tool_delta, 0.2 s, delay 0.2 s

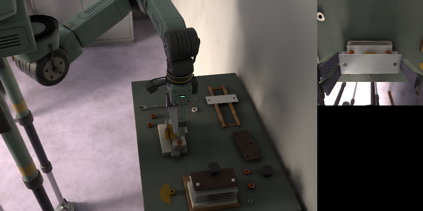R 47 658 643, 0 100 -1, 13 -1 -99, 103. Base. Camera 1528, -1 69 73, 100 1 0

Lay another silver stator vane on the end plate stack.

R500499508500500500496 B500500500
